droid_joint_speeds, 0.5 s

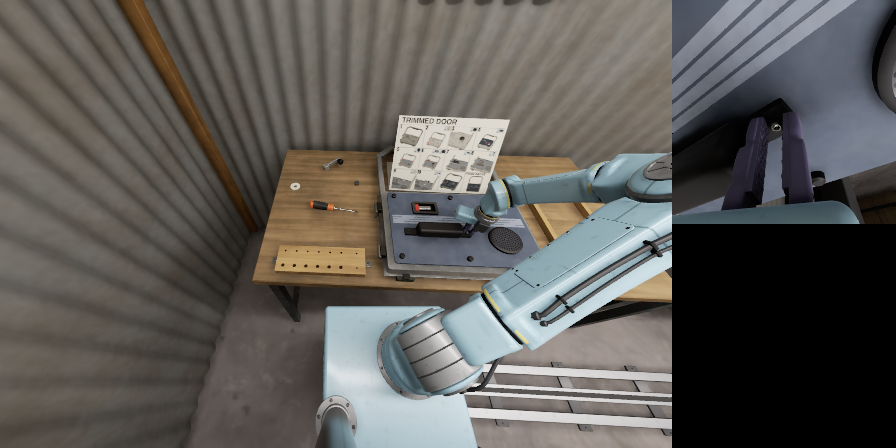R joints 66 47 41 115 -63 43 -157, 432 -278 95, 1 0 -100, -43 -90 0, 13. Torso joints 564. Base. Head 0 55. Camera 12 185 741, 57 0 -82, 0 -100 0

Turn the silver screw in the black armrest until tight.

[-0.09, -0.05, -0.13, 0.00, 0.18, -0.07, 0.30, 1.00, 0.000, 0.000, 0.000, 0.000, 0.00, 0.00]
